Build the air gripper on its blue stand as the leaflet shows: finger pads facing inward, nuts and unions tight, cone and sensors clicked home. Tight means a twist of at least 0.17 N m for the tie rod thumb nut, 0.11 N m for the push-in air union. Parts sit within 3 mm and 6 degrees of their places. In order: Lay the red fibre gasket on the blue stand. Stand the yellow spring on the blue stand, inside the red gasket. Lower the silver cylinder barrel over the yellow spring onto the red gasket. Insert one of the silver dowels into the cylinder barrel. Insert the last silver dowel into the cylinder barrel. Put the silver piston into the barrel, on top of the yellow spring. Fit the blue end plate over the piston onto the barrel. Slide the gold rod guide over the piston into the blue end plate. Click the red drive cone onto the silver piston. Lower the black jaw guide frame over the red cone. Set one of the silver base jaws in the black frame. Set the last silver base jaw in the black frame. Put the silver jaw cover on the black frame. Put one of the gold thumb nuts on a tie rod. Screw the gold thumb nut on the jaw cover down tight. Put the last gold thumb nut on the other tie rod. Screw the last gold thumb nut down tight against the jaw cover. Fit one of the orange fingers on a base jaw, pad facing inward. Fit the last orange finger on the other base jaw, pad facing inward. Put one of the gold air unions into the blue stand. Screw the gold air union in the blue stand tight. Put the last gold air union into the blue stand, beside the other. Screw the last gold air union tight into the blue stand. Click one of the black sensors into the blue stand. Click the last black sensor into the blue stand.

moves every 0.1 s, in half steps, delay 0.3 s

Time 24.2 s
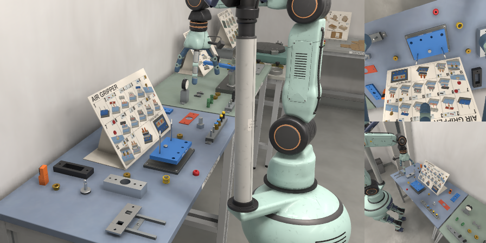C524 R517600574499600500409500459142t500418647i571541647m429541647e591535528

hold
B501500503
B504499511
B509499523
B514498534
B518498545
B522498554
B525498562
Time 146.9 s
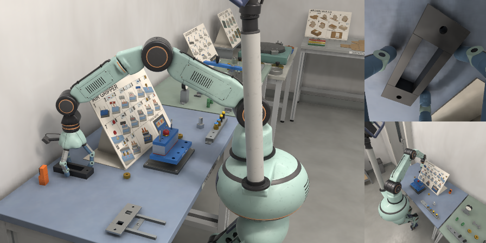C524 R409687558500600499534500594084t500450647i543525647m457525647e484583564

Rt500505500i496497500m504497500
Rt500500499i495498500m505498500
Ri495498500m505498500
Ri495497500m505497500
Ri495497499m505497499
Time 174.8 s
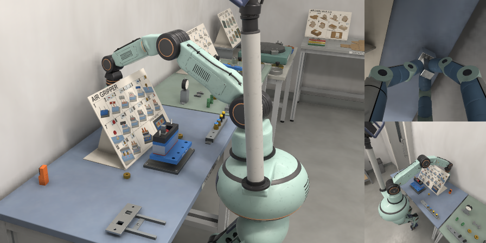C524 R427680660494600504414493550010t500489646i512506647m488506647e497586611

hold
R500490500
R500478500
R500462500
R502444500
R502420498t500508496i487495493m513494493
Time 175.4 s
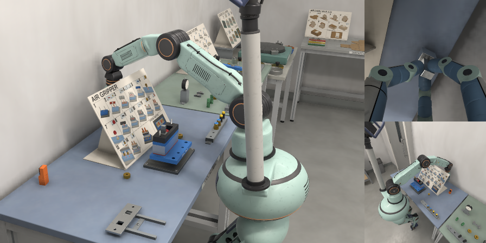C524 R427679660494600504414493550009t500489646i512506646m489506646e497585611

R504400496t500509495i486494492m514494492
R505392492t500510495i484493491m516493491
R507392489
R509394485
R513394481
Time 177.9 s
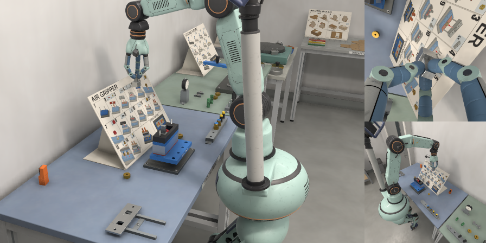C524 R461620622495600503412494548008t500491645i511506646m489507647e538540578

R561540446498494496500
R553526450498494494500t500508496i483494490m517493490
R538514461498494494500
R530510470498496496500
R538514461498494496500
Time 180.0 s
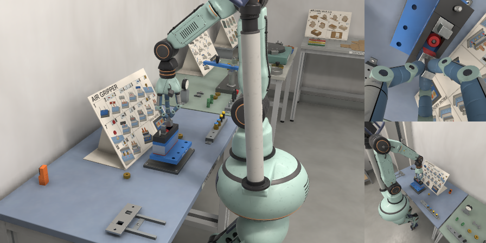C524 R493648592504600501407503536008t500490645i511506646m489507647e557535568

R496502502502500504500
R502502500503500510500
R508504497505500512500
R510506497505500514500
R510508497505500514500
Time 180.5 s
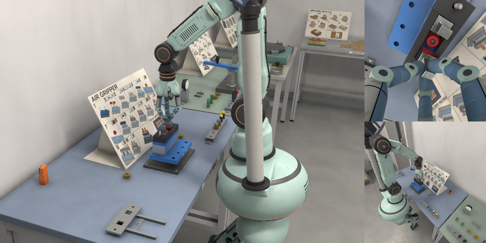C524 R493650593502600502407501537008t500491645i511506646m489507647e557535568

R508508499505500510500
R504508500
R500510500t500506497
R500510500
R502510500
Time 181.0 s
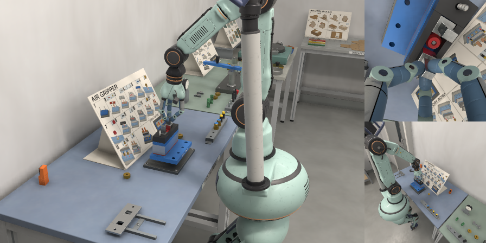C524 R495652592491599507408489537008t500490645i511506646m489507647e563535565

R502510500
R500506500
hold
hold
R500500500t500504498i487496493m513496493
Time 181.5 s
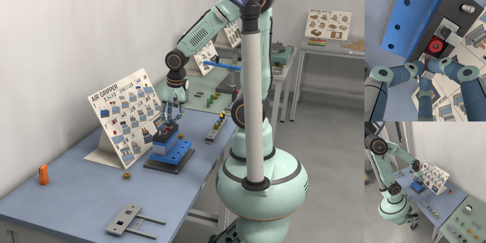C524 R495654592491599507408489536008t500490645i511506646m489507647e561535566

Rt500501499i496499498m504499498
Rt500499500i501501500m499501500
Rt500497500i503502500m497502500
Rt500494500i504503500m496502500
Rt500490501i508505500m492504500
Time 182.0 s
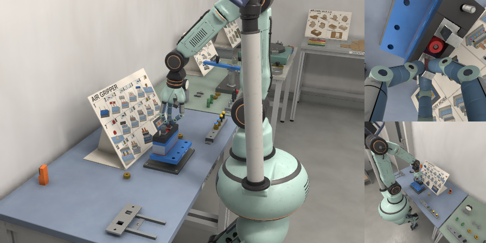C524 R495655592491599507408489536009t500490645i512506646m488507647e561535566

Ri505504500m494503500
Rt500495501i503502500
Rt500498500m499501500
hold
R500498500t500499500
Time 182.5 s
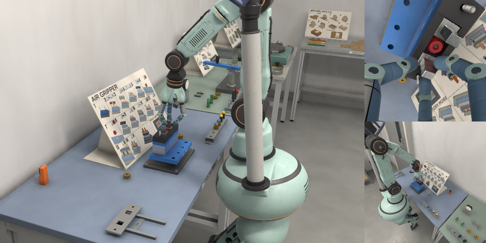C524 R495655592491599507408489536027t500479646i519511646m481511647e561535566

R500486500
R500474500498500498500
R500468500496500494500
R498468500493500492500
R498480500491500489500
R498492500491500489500
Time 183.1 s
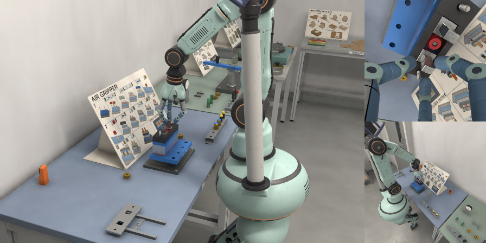C524 R495651592492599506407490536029t500478646i519511646m480512647e563535565

R498498502495500492500
hold
R500500500
hold
hold
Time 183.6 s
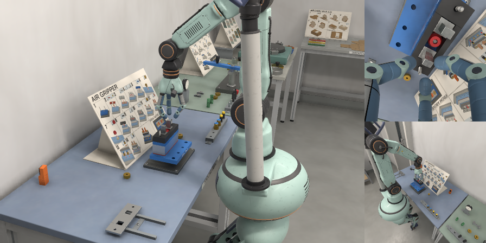C524 R495647592500600500407500537029t500478646i519511646m480512647e561535566

B500505500
B500512500
B500519500
B500526500
B500530500
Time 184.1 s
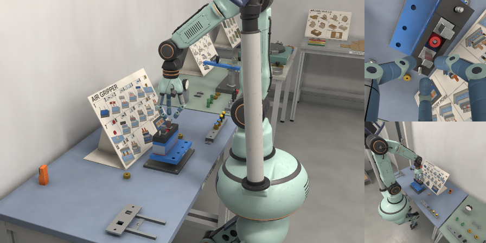C524 R494647592499600500407500537029t500478646i519511646m480512647e560535566

B500532500
B500531500
B500529500
B500525500
B500518500
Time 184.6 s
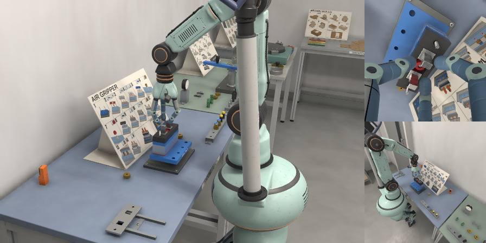C524 R489647577500600500407500537029t500478646i519511646m480512647e556535553

B500511500
hold
hold
R497494492t500497500i502501500m498501500 B500500500
R492490474t500485500i512507500m488507500
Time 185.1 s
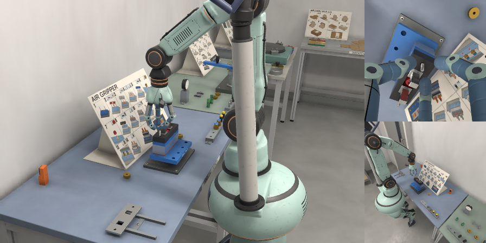C524 R485647567500600500407500537029t500478646i519511646m480512647e552535541

R482500447t500474500i522513500m478513500
R475514424i520511500
R472528412
R470536406
R470540404498498500500
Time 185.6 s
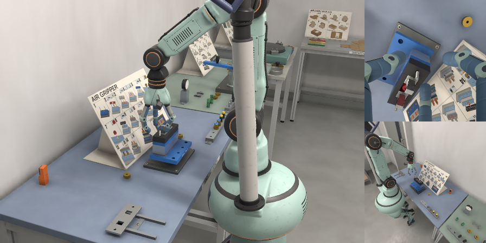C524 R483647559500600501407499537064t500458647i534520647m466520647e552535542

R470540404i501501500m499500500
R470540406
R470542406
R470542406
R472542406
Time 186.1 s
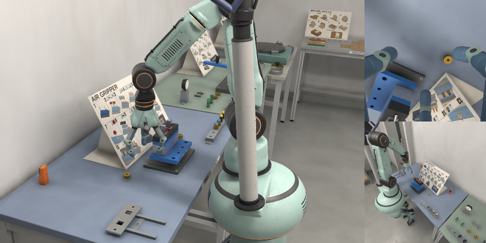C524 R474656534500600501407500536081t500451647i542524646m458524647e540536544

R470542406498498500500
R470544406
R470546406
R472550412
R477550427
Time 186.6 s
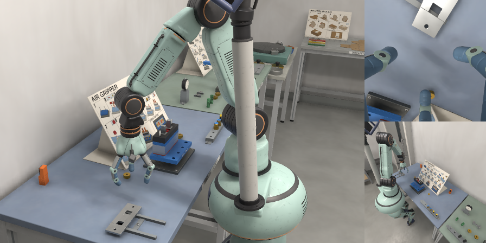C524 R466668508500600501406500535081t500451647i542524646m458524647e521542535

R483546449
R490534473
R495522490
R500512498
hold
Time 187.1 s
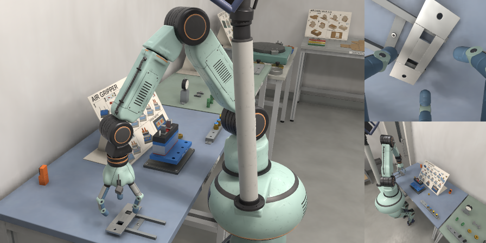C524 R460680489501600501406500535081t500451647i542524646m458524647e506551522

hold
hold
R502510498
R504520496
R502524496
R500522498
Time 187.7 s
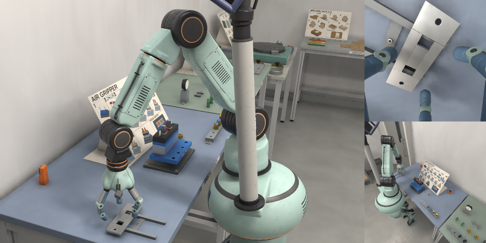C524 R460682488500600500406500535081t500451647i542524646m458524647e504553521

R492514503
R486504505
R484500507
R484500507
hold
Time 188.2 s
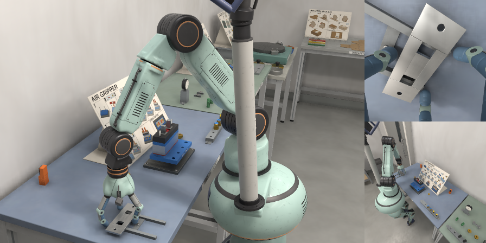C524 R460687488500600500406500535081t500451647i542524646m458524647e501556519

R498500500
R508500495t500502500
R514500495
R510500497t500501500
hold
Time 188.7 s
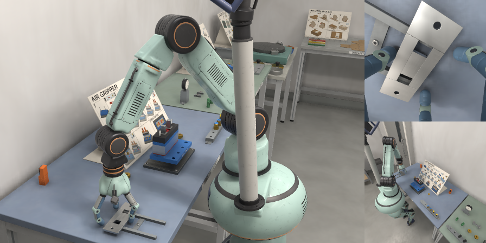C524 R457687489500600500406500535082t500450647i542524646m458524647e500556519

Rt500499500
Rt500505500i496498500m504498500
hold
Rt500505500i496497500m504497500
Rt500505500i496497500m504497500
Rt500505500i496497500m504497500
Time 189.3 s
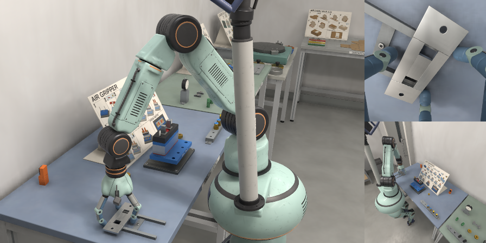C524 R459687488500600500406500535080t500452647i542524646m459524647e501556519

Rt500505500i496498500m505497500
Rt500499500i501500500
Rt500499500m505496500
Rt500504499i496497499m504496499
Rt500511498i488493498m510493497
Rt500516496i482490495m515490494
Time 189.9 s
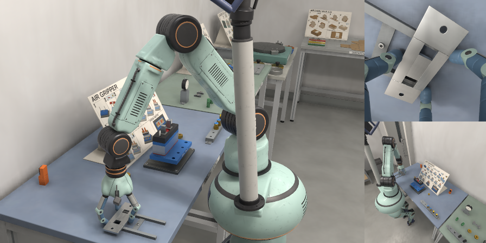C524 R459687488500600500406500535068t500458647i537522647m465522647e501556519

Rt500516496i485490496m515489495
Rt500518496i490489497m511488496
Rt500517496i495489498m507488497
Ri496488498m506487497
Ri491490496m509490496
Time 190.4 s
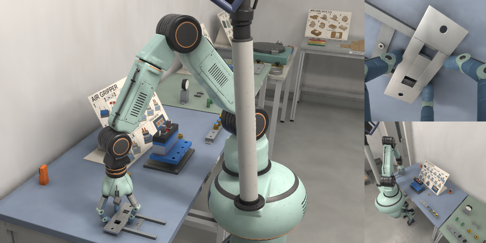C524 R459687488500600500406500535055t500459646i526520645m474520645e501556519

hold
R500494500
R500486500
R502476504
R505466514i494490497m507489497
R510456535
R518448561
R523446581
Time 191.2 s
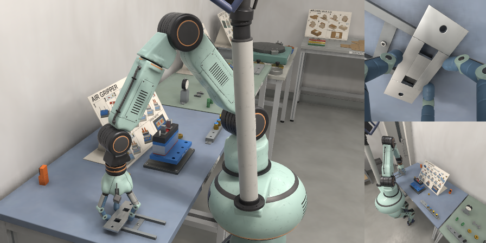C524 R459685488500600500406500535053t500459647i524520645m476520644e503554520

R528448590
R528452594i494489497m506488497
R528454596502498500500
R528456596
R528456596
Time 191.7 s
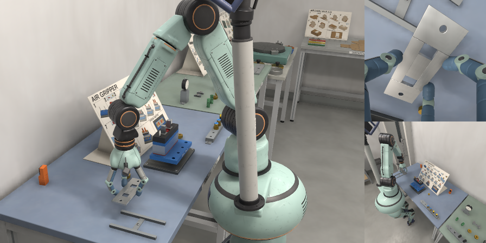C524 R464672505500600499406500535053t500459647i524520645m476520645e515545532

R528456596
R528454596
R528454596i495489498m505488497
R528454596
R528456594i493490497m507490497
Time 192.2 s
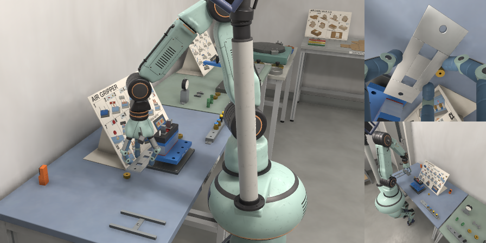C524 R472660532499600499406499534053t500459647i524519645m476519645e534538543

R528456596
R529458598
R529458598
R527466598
R527482598
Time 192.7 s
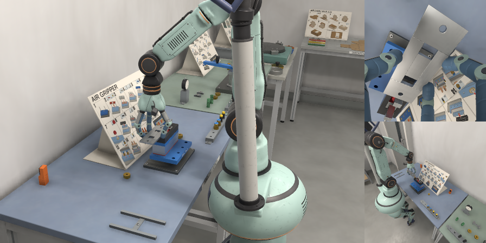C524 R480649558499600500406499534053t500459647i524519645m476519645e549535543

R524504585
R516530555
R508538530502500500500
R503528510
R500516502
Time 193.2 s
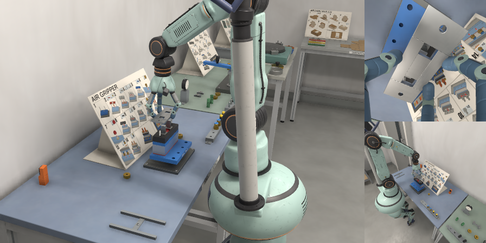C524 R488643583499600500406499534053t500459647i524519645m476519645e549535541

R500508500
R498504500
hold
R500498500
hold
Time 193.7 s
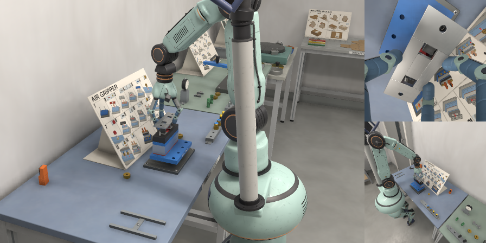C524 R489650587499600500406499534052t500459647i524519645m476519645e544536544

hold
R500500502
R498504502500500498500
R498506502
R498506502500500498500
R500506500
R500506500
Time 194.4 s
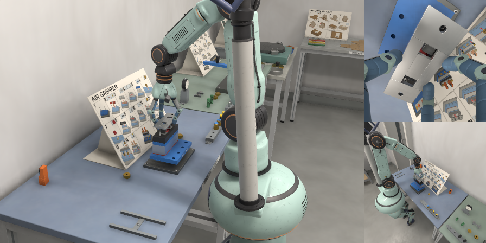C524 R489650587500600501406500534052t500459647i524519645m476519645e544536545

R500506500
R500506500
R500506500
R500506500
R500504500
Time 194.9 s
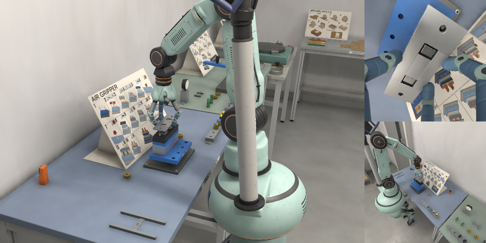C524 R488653587501600501406500534052t500459647i524519645m476519645e542536546

hold
hold
hold
R502508500
R502518498
R500522498
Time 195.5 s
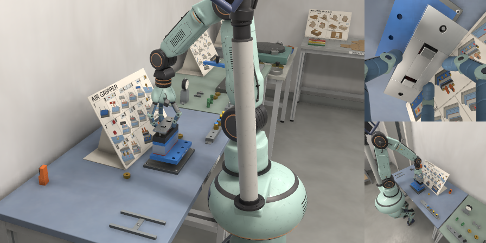C524 R488654587501600501406500534052t500459647i524519645m476519645e541536546

R500518498498500500500
R500510500
hold
hold
R502498500
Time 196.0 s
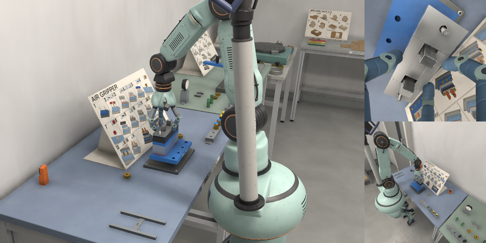C524 R488659587501600500406500534052t500459647i524520645m476520645e538537548

hold
R500498504
hold
R498498500
R496498494
R502498494
R508500497
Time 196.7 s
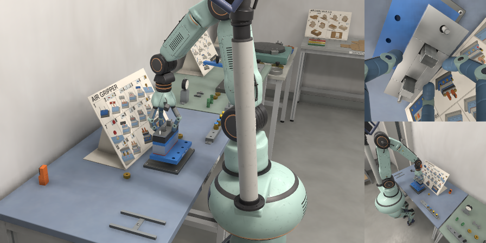C524 R488659587500600500406501535052t500459647i524520645m477520645e538537549

R504500500
R500500502
hold
R500500500
hold
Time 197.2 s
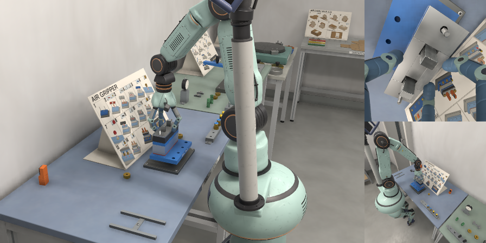C524 R488659587500600500406500534052t500460647i523520645m477520645e538537548

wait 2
R500502500t500508499i497495499m503494499
Rt500499500i499500500m501500500
R500500500t500498500i502501500m498501500
Rt500496500i504502500m496502500
Rt500492500i513505501m486505501
Ri515503501m484503501
Rt500499500i512501501m488501501
Rt500503500i506499501
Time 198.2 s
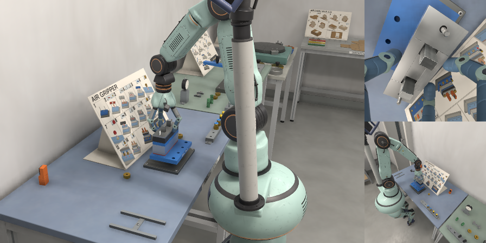C524 R488659587500600500406501534057t500456647i524522645m476522645e538537549

hold
Rm499499500
hold
hold
R500486500
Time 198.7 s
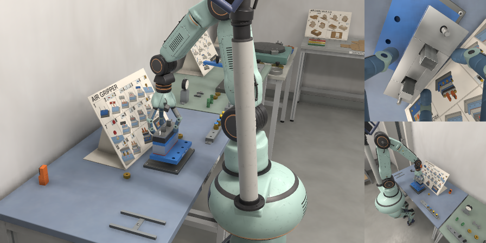C524 R488659587500600500406501534076t500454647i539524647m461523646e538537549

R500470500
R500452500
R500440500t500506500i495496500m505497501
R500446500t500512500i490493500m510494501
R500462504t500512500i490493500m510494500
R505472516500494500500t500513500i489494500m511494500
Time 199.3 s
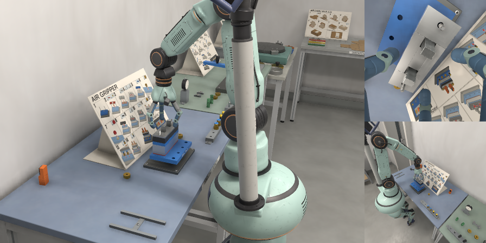C524 R488652587500600500406500534076t500454647i539523647m460523646e541536546

R510476531500490500500t500505498i494497498m506497498
R522494555500482500500t500515495i482490493m519489493
R529516574500474500500t500505498i494497498m506497498
R532534586500472500500t500513496i485491494m515491494
R532544588502472500500t500500501i499499501m501499501
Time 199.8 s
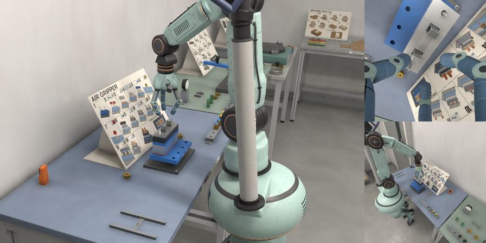C524 R490642592500600500404500529043t500471646i525515646m474515646e546535542

R534550586502470500500t500494503i507504504m493504504
R534554582502472500500
R531562578502474500500
R527572568502476500500i503502501m497502501
R522582557502480500500
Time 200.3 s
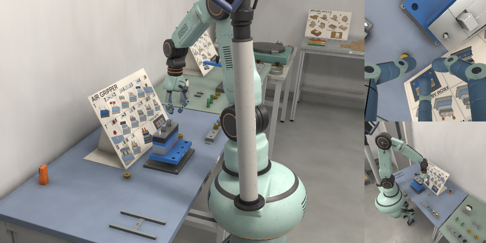C524 R499653614500600499400500503029t500476645i519511645m481511645e537538554

R517588545502486500500
R512584527502492500500
R505570512502494500500
R502548504
R502528500502500500500
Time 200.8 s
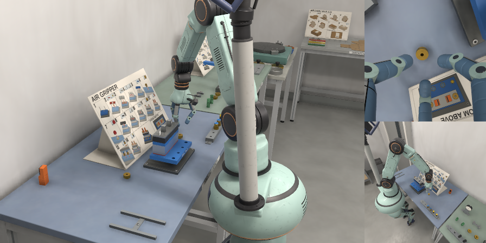C524 R505673630500600499401500485038t500473647i523514647m477513647e529546575

R500512500
hold
hold
hold
R498512502
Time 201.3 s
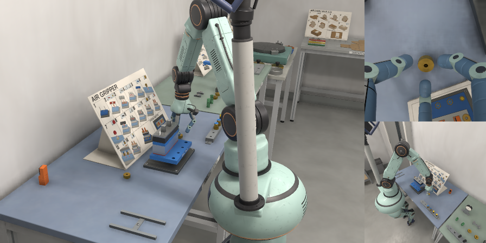C524 R505682631500600500401500483038t500473647i523514647m477514647e525551582

R496522502
R496528502
R498524500
R500516500
hold
hold
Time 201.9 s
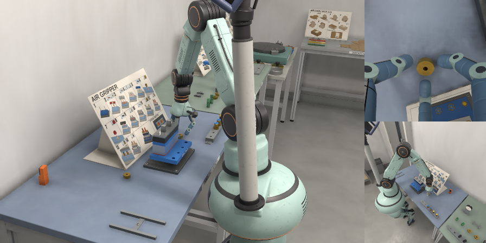C524 R505686632500600500401500483038t500473647i523514647m477514647e524553585

Rt500505500i496497500m505497500
hold
Rt500505500i495497500m505497500
Rt500505500i495497500m505497500
Rt500505500i495498500m505497500
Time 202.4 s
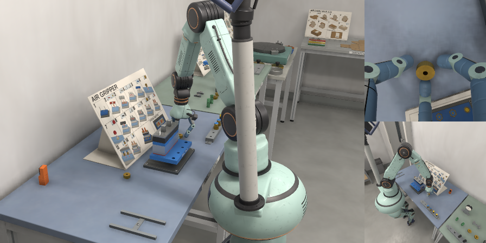C524 R505688632500600500401500483034t500475647i522512647m479512647e523555586

Rt500505500i495497500m505497500
Rt500501500i495497500m501499500
Rt500503498i495497497m505497497
Rt500508496i490494494m511494494
Rt500509496i489494494m513493494
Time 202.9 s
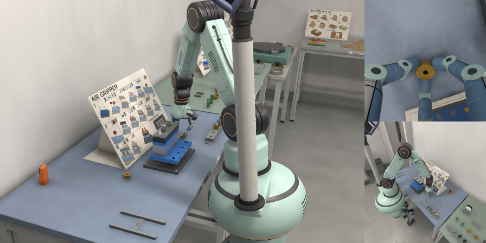C524 R505688632500600500401500483021t500481647i516509647m484509648e523554586

Rm512494494
hold
hold
R500490500
R500480500
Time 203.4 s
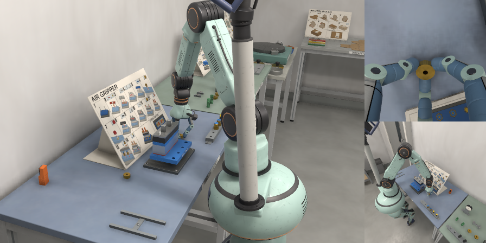C524 R505688632500600500401500483019t500482646i515508647m485508647e523555586

R500464498
R498448496
R495428486
R492412474
R487408459i489494494
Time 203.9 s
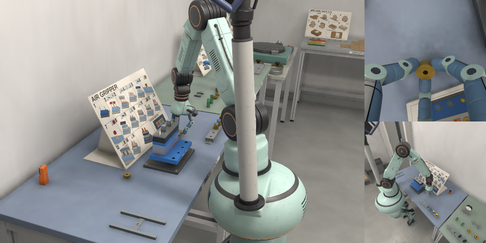C524 R505682631500600500401500483019t500482646i515508647m485508647e524552583

R482414447t500510496i487493493m513493493
R478424433t500511495i486492492m514492492
R475434424i485492492m515492492
R472444416t500511495
R470450412
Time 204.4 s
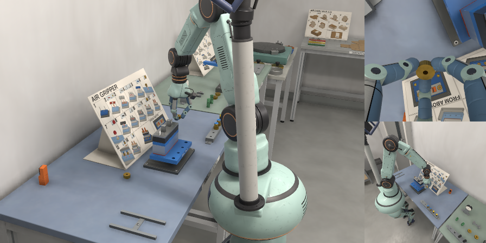C524 R501660621500600501401500483019t500482646i515508647m485508647e532542565

R470452410
R470454408
R470458408
R470468406
R470490412498500502500
